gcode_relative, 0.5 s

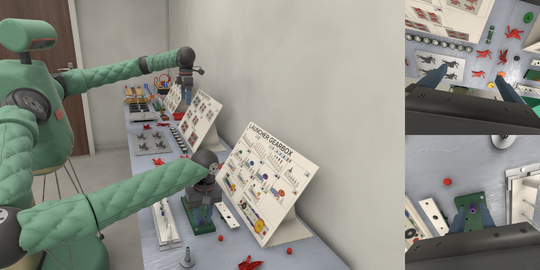R 660 -598 37, 0 0 -100, -100 -4 0, 31. L 729 -24 300, 0 0 -100, 0 -100 0, 110. Base. Camera 452 -1259 613, 27 89 -37, 96 -28 3

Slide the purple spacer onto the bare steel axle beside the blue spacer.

T1 G91 G1 X-0.3 Y-0.1 Z-0.2 A0.0 B0.0 C-0.3 S0.3
